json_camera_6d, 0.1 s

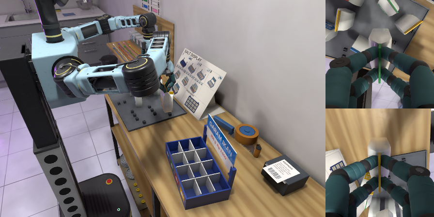R 11 -94 996, 7 80 59, -97 19 -15, 0, tips 18 -7 129, 19 6 130, -19 6 131, -19 -7 130. L -66 -250 1200, 4 84 54, 74 34 -58, 0, tips 19 6 130, 19 -6 131, -19 -6 131, -19 6 131. Base. Camera 768, -1 -82 -57
{"right": {"position": [0.011, -0.094, 0.996], "rotation": [0.236, 0.562, -0.793, -0.969, 0.193, -0.151], "gripper": 0.000, "thumb": [0.018, -0.007, 0.129], "index": [0.019, 0.006, 0.130], "middle": [-0.019, 0.006, 0.131], "ring": [-0.019, -0.007, 0.130]}, "left": {"position": [-0.066, -0.250, 1.200], "rotation": [0.669, -0.425, 0.610, 0.743, 0.340, -0.577], "gripper": 0.000, "thumb": [0.019, 0.006, 0.130], "index": [0.019, -0.006, 0.131], "middle": [-0.019, -0.006, 0.131], "ring": [-0.019, 0.006, 0.131]}, "base": [0.000, 0.000, 0.000]}

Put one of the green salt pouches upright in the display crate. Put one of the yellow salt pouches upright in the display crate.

{"right": {"position": [0.010, -0.095, 0.995], "rotation": [0.236, 0.562, -0.792, -0.969, 0.193, -0.151], "gripper": 0.000, "thumb": [0.018, 0.013, 0.117], "index": [0.019, -0.027, 0.105], "middle": [-0.019, -0.028, 0.105], "ring": [-0.019, 0.027, 0.104]}, "left": {"position": [-0.058, -0.239, 1.177], "rotation": [0.507, -0.496, 0.705, 0.860, 0.242, -0.448], "gripper": 0.000, "thumb": [0.019, -0.015, 0.117], "index": [0.019, 0.028, 0.105], "middle": [-0.019, 0.029, 0.103], "ring": [-0.019, -0.028, 0.105]}, "base": [0.000, 0.000, 0.000]}
